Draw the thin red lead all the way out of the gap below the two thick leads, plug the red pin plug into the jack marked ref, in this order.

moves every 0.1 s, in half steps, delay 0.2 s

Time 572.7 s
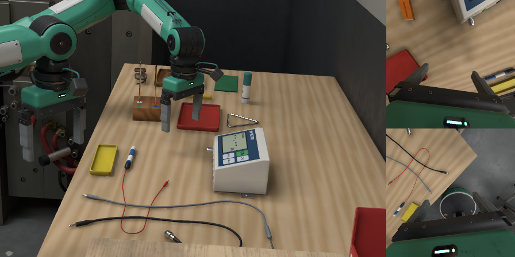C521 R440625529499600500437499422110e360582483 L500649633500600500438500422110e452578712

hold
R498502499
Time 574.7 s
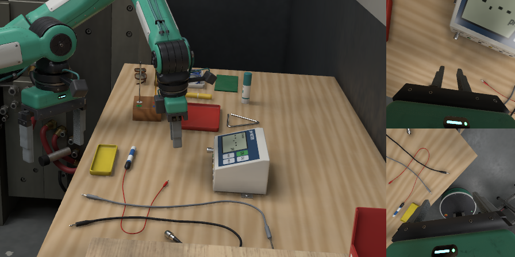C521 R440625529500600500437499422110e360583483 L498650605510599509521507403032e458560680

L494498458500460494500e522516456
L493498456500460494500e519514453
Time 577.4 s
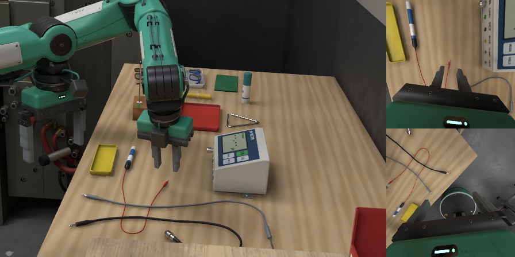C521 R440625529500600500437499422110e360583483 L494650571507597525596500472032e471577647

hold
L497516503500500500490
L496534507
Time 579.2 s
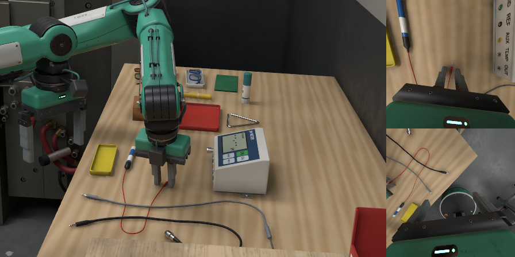C521 R440625529500600500437499422110e360583483 L493661573508597525596500472016e473582647

hold
hold
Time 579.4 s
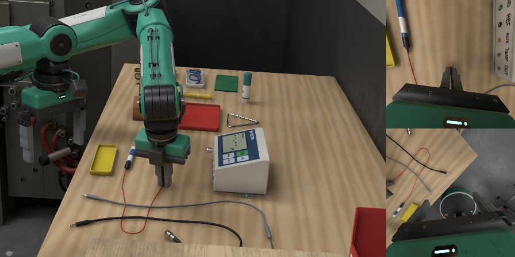C521 R440625529500600500437499422110e360583483 L493661573508597524596499472005e473582648

L499486519502504499500
L502476541502508499500
L502478568500514500500
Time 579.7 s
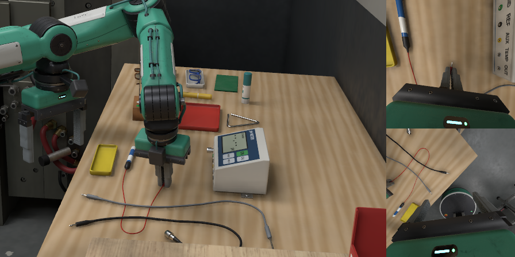C521 R440625529500600500437499422110e360583483 L493661573508597525596500471005e473582648

L500488590500522500500
L497492597500526500500e486486592
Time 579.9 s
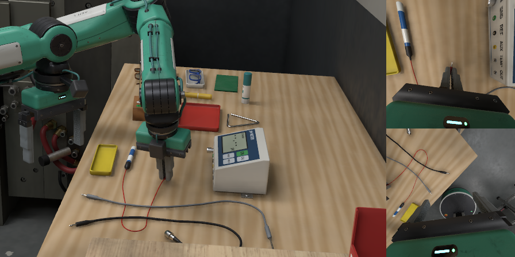C521 R440625529500600500437499422110e360583483 L493659577509596525595499469005e473580652

L498494599501526502500e482490593
L497492597502526501500e482506595
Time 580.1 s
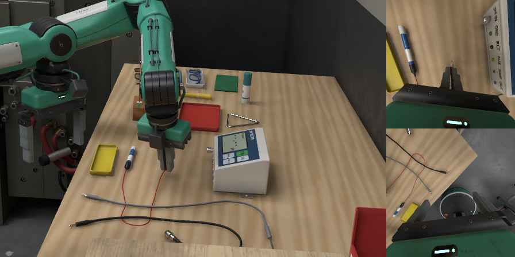C521 R440625529500600500437499422110e360583483 L494658589511597523591499459005e472580662

L497494597502524499500
L497494597500524500500
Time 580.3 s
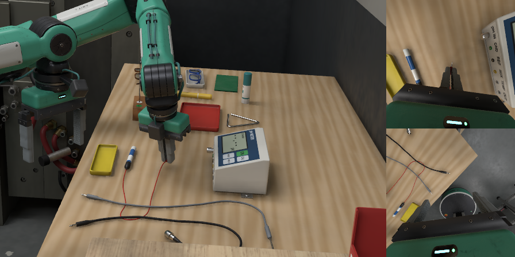C521 R440625529500600500437499422110e360583483 L494657597513597522588499453005e470578672

L497492595500526500500
L495492595502526499500
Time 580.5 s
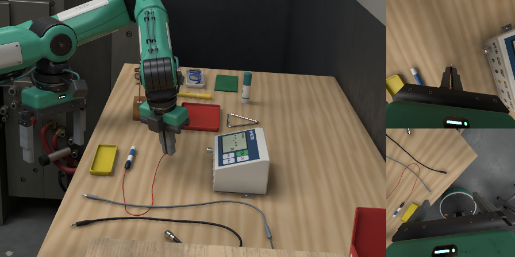C521 R440625529500600500437499422110e360583483 L494657609515597521582499443005e468580684

L495492595502526499500
L497492597502526499500
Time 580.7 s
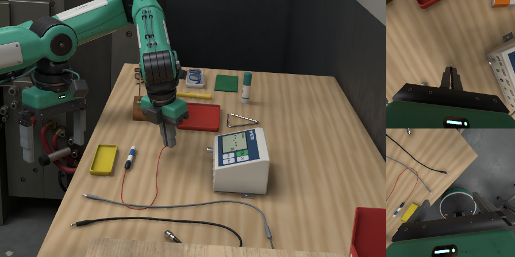C521 R440625529500600500437499422110e360583483 L494656617517597519578499437005e465584695

L498494592502524499500
L499494573502518499500
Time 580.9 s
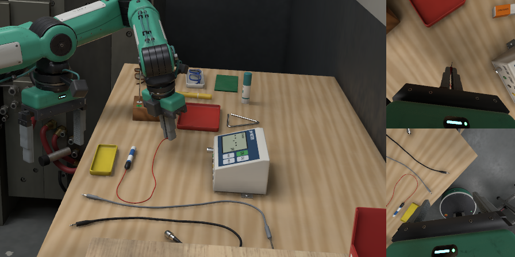C521 R440625529500600500437499422110e360583483 L493656630519597517569499428005e460589707

L498494549502512499500
L499494523502506499500
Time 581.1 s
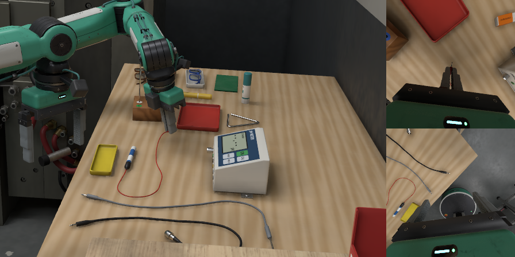C521 R440625529500600500437499422110e360583483 L494655638520597516564499423005e455598718

hold
L498498501
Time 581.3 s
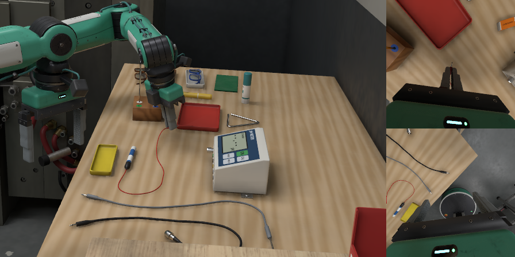C521 R440625529500600500437499422110e360583483 L493655644521597515560499420005e451604723

hold
L498498499500502500500
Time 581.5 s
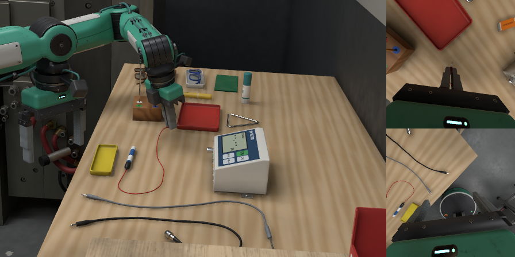C521 R440625529500600500437499422110e360583483 L494655644521597515559500419005e451605723

L501496481500508500500
L504496457500516500500e524466468
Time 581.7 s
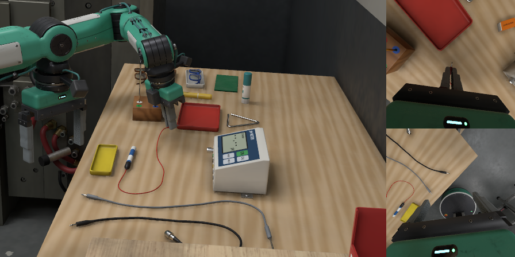C521 R440625529500600500437499422110e360583483 L494655644521596516559500420005e451605723

L508496429500526500500
L511498409500534500500
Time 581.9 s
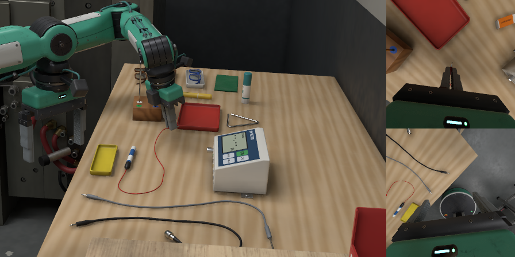C521 R440625529500600500437499422110e360583483 L494655642522596515556500417005e452603722

L512498398500538500500
L513498396498540501500
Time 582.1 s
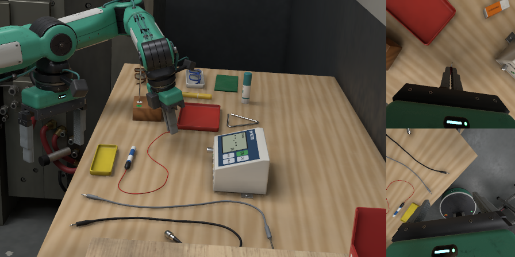C521 R440625529500600500437499422110e360583483 L495655633523596513547501412005e455598717

L513496396498540499500
L513496396498540499500e533466415
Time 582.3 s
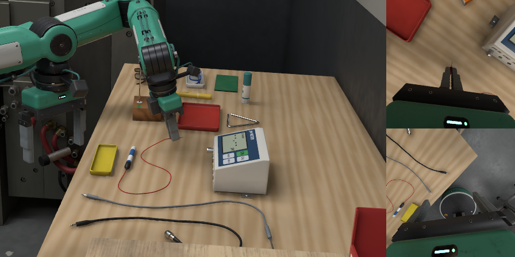C521 R440625529500600500437499422110e360583483 L497655622524596510534501406005e460590708

L513496402498538501500e530478418
L516498412498534501500
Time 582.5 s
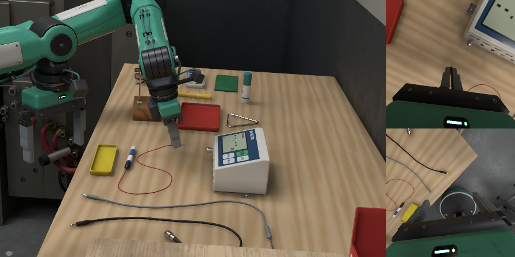C521 R440625529500600500437499422110e360583483 L498655611526596506520501402005e463585699

L525498438498524499500e514480442
L535498469e504478459
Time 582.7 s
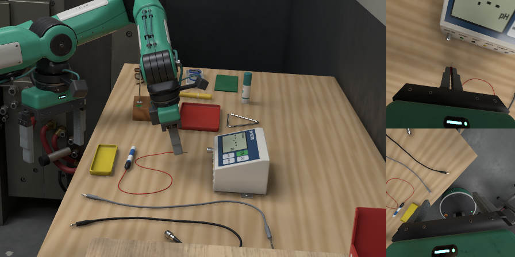C521 R440625529500600500437499422110e360583483 L500655601526597502506501400005e466582691

L536496489499504498500e503486474
L531498499500502500500
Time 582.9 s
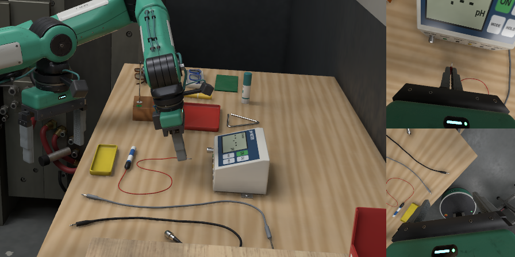C521 R440625529500600500437499422110e360583483 L503655595526597500499500400005e468580684

L521498500
L511498501
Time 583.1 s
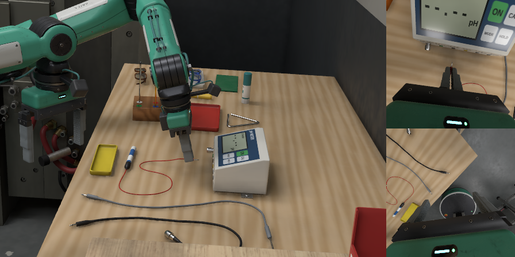C521 R440625529500600500437499422110e360583483 L506655594526597500498500400005e468578682

L506496500
hold
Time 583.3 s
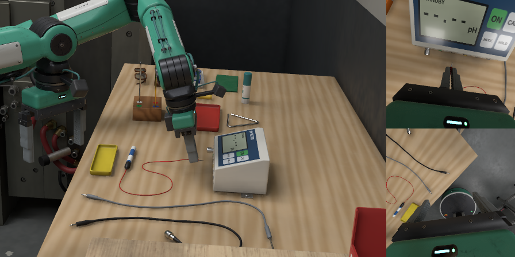C521 R440625529500600500437499422110e360583483 L509655594526597500498500400005e468579681

L500498500
L500498500
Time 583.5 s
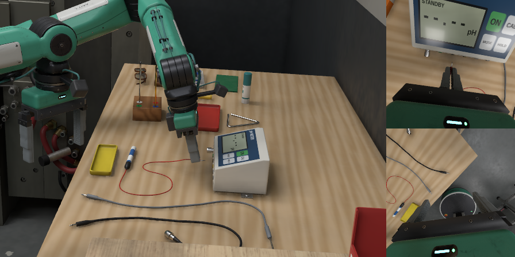C521 R440625529500600500437499422110e360583483 L510655594526597500498500400005e468579681

hold
hold
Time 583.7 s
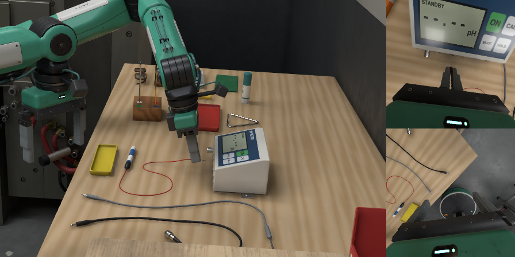C521 R440625529500600500437499422110e360583483 L510655594526597500498500400005e468579681

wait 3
L502498501
L509498502
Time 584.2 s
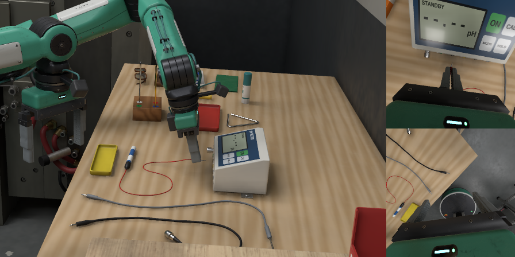C521 R440625529500600500437499422110e360583483 L510655595526597500498500400005e468579681

L511498501
L509498502
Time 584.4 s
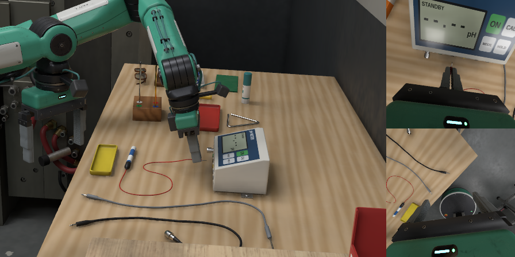C521 R440625529500600500437499422110e360583483 L511655595526597500498500400005e468579681

L507498502
L507496502
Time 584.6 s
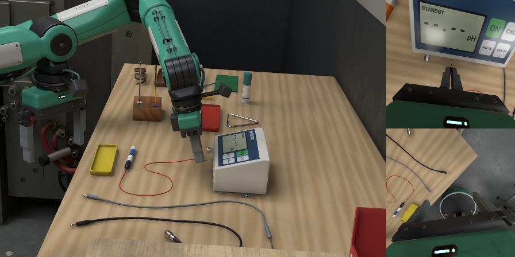C521 R440625529500600500437499422110e360583483 L512655595526597500498500400005e468579680

L504496501
L504498499
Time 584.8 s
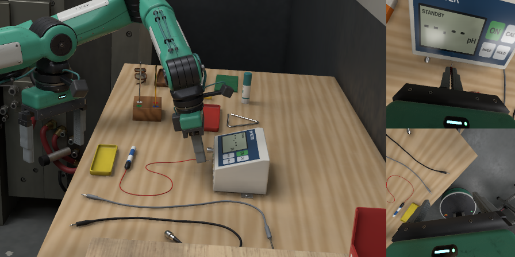C521 R440625529500600500437499422110e360583483 L513656595526597500498500400005e469579680

L504498499
L506498500
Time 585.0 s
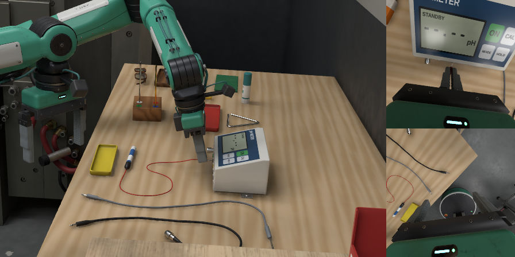C521 R440625529500600500437499422110e360583483 L514655595526597500498500400005e469579680

L508498500
L513498500
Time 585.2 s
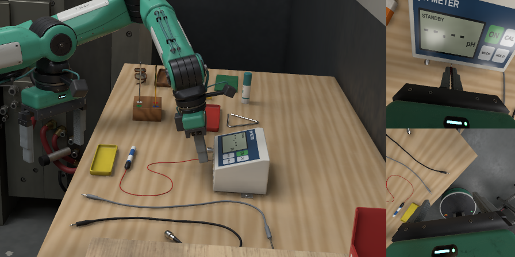C521 R440625529500600500437499422110e360583483 L515655595526597500498500400005e469579680

L515498500
L515498500
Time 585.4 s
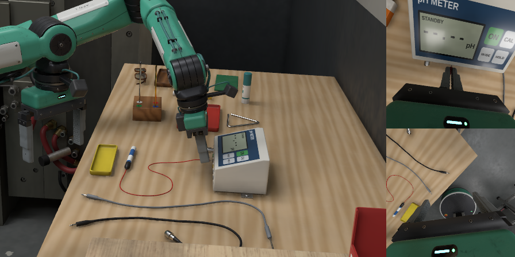C521 R440625529500600500437499422110e360583483 L515655595525597500498500400005e469579680

hold
hold
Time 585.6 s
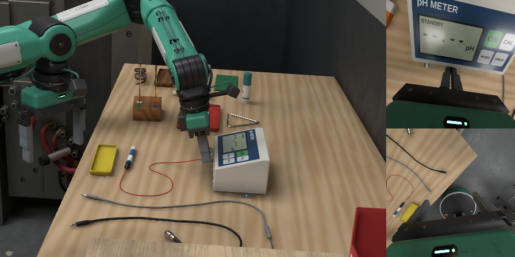C521 R440625529500600500437499422110e360583483 L517655595525597500498500400005e469580679

L500498500
L498498501
hold
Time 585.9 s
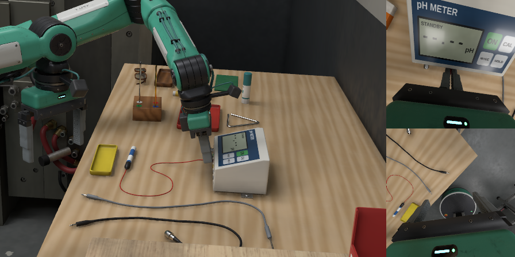C521 R440625529500600500437499422110e360583483 L517655595525597500498500400005e469580679

hold
hold
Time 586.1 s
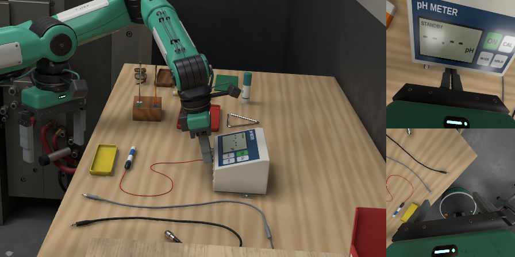C521 R440625529500600500437499422110e360583483 L517655595526597500498500400005e469580679

L498498501499500498511
hold
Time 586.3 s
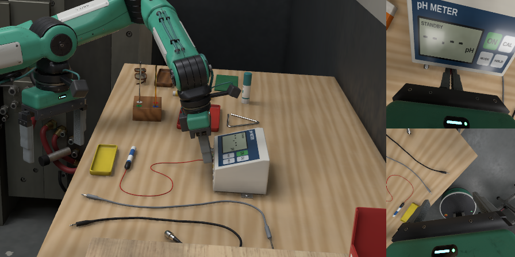C521 R440625529500600500437499422110e361583483 L517655595526597500498500400005e469579679

hold
hold
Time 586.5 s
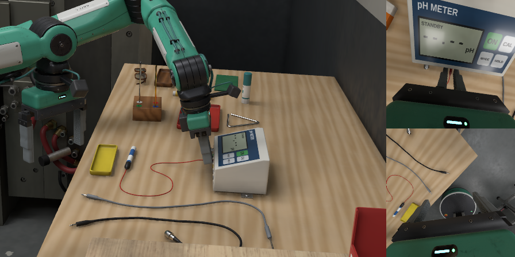C521 R440625529500600500437499422110e360583483 L517656595526597499498500400016e469580679

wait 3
L494478500
L489458499500500500524
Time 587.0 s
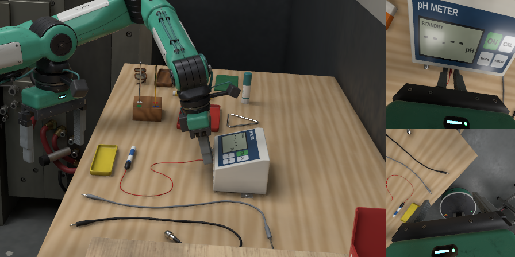C521 R440625529500600500437499422110e360583483 L517656595526596499498500400016e469579680

L475442499
L460434499
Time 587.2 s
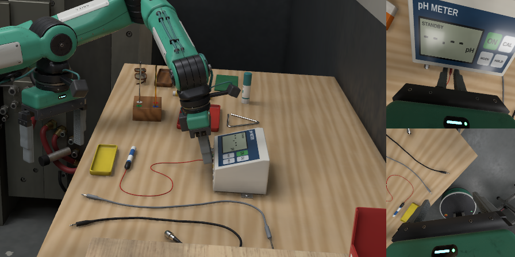C521 R440625529499600500437499422110e360583483 L517654595526597499498500400016e469579680

L450426500
L446426501e484478511
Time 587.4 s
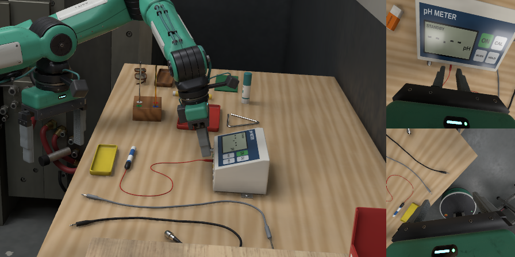C521 R440625529500600500437499422110e360583483 L515649595526597499498500400038e467577681

L454440501e488484508
L471460500e494488500
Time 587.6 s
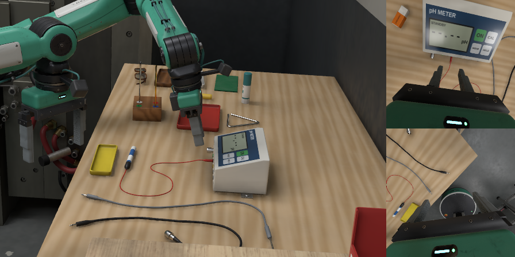C521 R440625529500600500437499422110e360583483 L510641595526596499498500400040e465573683

L485478500
L494492500
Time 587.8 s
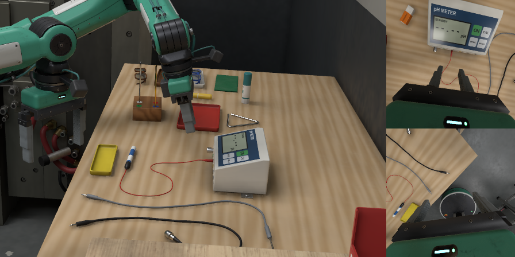C521 R440625529500600500437499422110e360583483 L505634595526596499498500400040e464572685

hold
hold
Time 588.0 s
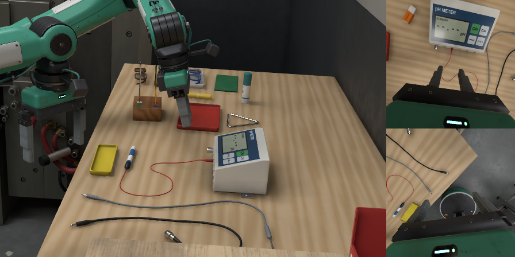C521 R440625529500600500437499422110e360583483 L504632595526596499498500400040e463571685

hold
hold
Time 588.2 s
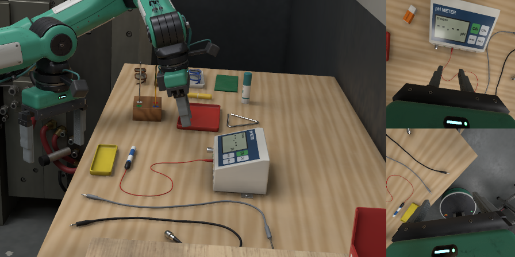C521 R440625529500600500437499422110e360583483 L503632595526597499498500400040e463571685

hold
hold
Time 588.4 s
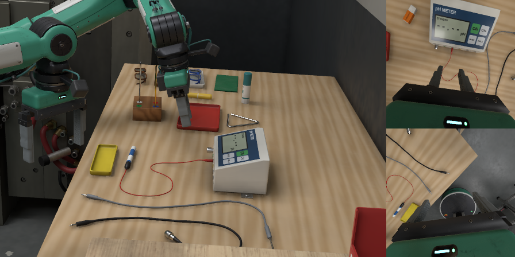C521 R440625529500600500437499422110e360583483 L503632595526597499498500400040e463571685

hold
hold
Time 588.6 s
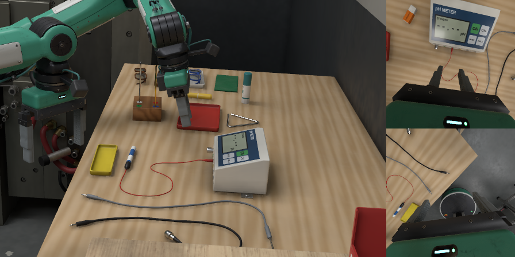C521 R440625529500600500437499422110e360583483 L503632595526597499498500400040e463571685

hold
